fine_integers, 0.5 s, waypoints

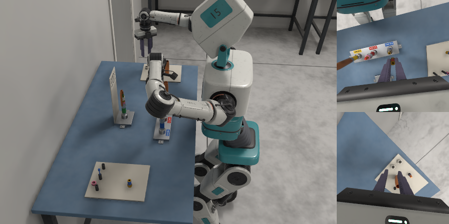R 546 -486 960, 0 0 -100, -76 -65 0, 35. L 353 116 1014, 0 1 -100, -2 100 1, 15. Base. Camera 78 1370 2008, 13 -77 -62, -98 -18 1
54559,-48639,95988,-28479,13196,-19,3516,35260,11564,101441,299,-31381,-166,1503,0,0,0

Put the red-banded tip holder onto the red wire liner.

54554,-48643,96002,-28470,13191,-14,3516,33817,1485,103208,6470,-30715,-2,0,18,0,-5
